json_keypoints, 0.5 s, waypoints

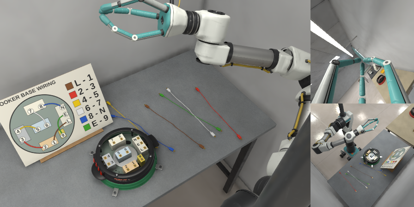R 528 1 739, 31 91 26, 26 18 -95, 7, tips 0 -10 200, 9 5 199, -8 5 200. Base. Camera -43 218 1127, 54 -34 -77, -52 -85 1
{"arm": {"points": [490.5, -108.8, 708.1, 524.1, -1.5, 752.4, 531.1, 3.5, 726.5], "thumb": [0.0, -10.5, 199.8], "index": [8.6, 4.9, 199.4], "middle": [-8.3, 5.1, 199.9]}, "base": [0.0, 0.0, 0.000]}

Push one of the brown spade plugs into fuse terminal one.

{"arm": {"points": [482.0, -125.3, 619.0, 473.3, -5.5, 631.0, 493.8, -5.3, 613.4], "thumb": [0.0, -10.1, 199.4], "index": [8.4, 5.3, 199.9], "middle": [-8.5, 5.3, 199.9]}, "base": [0.1, -0.1, 0.000]}
